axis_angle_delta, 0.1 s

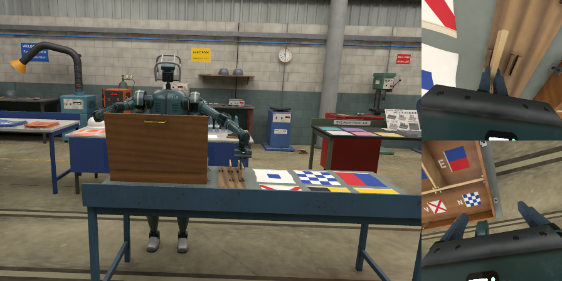R 367 -289 230, -1 -1 -100, 0 -100 1, 110. L 538 549 85, 1 0 -100, -1 -100 0, 8. Base. Camera 2500 333 663, -98 0 -20, 0 100 3

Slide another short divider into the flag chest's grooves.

left position: 0.0 0.0 0.7; rotation: -0.20 -0.91 -0.37 0.1; gripper: 0.0
